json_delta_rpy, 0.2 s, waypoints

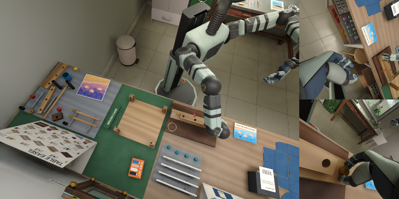R 512 -231 44, 1 0 -100, -21 98 0, 28, tips 12 18 105, 20 59 105, 6 58 105, -8 34 53. L 475 140 244, -32 -91 -28, -39 -14 91, 20, tips 12 -23 105, 18 -55 105, 4 -55 105, -10 -56 102. Base. Camera 439 -750 962, -33 26 -91, 57 82 3

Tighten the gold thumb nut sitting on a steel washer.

{"right": {"position": {"x": -1.1, "y": -0.7, "z": -0.7}, "rotation": {"roll": -0.4, "pitch": 0.3, "yaw": 27.0}, "grip": 0.22, "thumb": {"thumb_x": 1.0, "thumb_y": 7.0, "thumb_z": 0.0}, "index": {"index_x": 0.0, "index_y": -5.0, "index_z": 0.0}, "middle": {"middle_x": 0.0, "middle_y": -5.0, "middle_z": 0.0}, "ring": {"ring_x": 0.0, "ring_y": 0.0, "ring_z": 2.9}}, "left": {"position": {"x": -0.3, "y": 0.3, "z": 0.2}, "thumb": {"thumb_x": -0.2, "thumb_y": -0.1, "thumb_z": 0.0}, "index": {"index_x": 0.0, "index_y": -0.2, "index_z": 0.0}, "middle": {"middle_x": 0.0, "middle_y": 0.6, "middle_z": 0.1}, "ring": {"ring_x": 0.0, "ring_y": 0.1, "ring_z": 0.0}}, "base": {"forward": -0.1, "left": -0.1, "turn_left": 0.0}}
